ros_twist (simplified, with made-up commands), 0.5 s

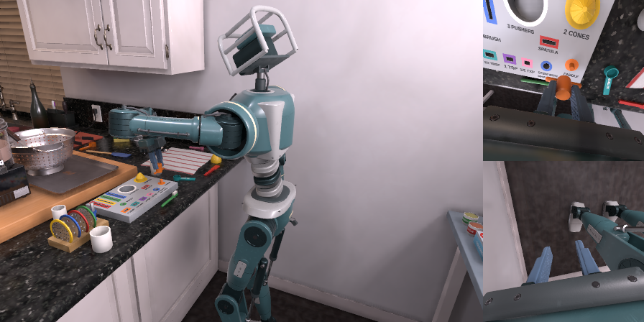R 3 -335 478, -8 26 -96, -21 94 28, 40. L 427 105 1034, -21 0 -98, 1 -100 0, 25. Base. Camera -352 1055 1529, 36 -86 -37, -92 -40 2

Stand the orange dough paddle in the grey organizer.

right_twist: {linear: {x: 0.000, y: 0.000, z: 0.000}, angular: {x: 0.00, y: 0.00, z: 0.00}}
right_gripper: {position: 0.040}
left_twist: {linear: {x: 0.008, y: -0.023, z: -0.052}, angular: {x: 0.00, y: -0.01, z: 0.01}}
left_gripper: {position: 0.017}
cmd_vel: {linear: {x: 0.000, y: 0.000}, angular: {z: 0.000}}
